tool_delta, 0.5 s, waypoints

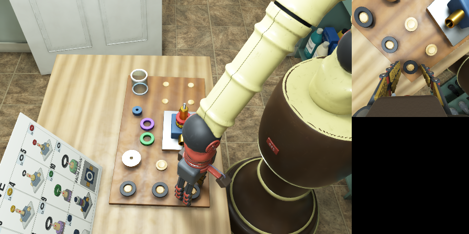R 74 822 371, 1 100 0, 65 -1 76, 61. Camera 864, 3 80 60, 100 -4 0

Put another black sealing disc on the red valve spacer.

R500500503500500500475
